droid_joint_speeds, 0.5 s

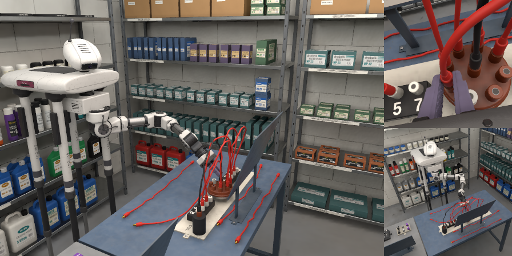R joints -64 88 93 100 -53 -49 -50, 905 121 112, 75 -2 -66, -1 -100 2, 15. Torso joints 676. Base. Camera 1472 -1234 835, -45 84 -31, 88 47 -1

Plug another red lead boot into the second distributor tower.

[0.02, -0.01, 0.06, -0.03, 0.02, 0.04, -0.01, 1.00, 0.001, 0.000, 0.000, 0.000]
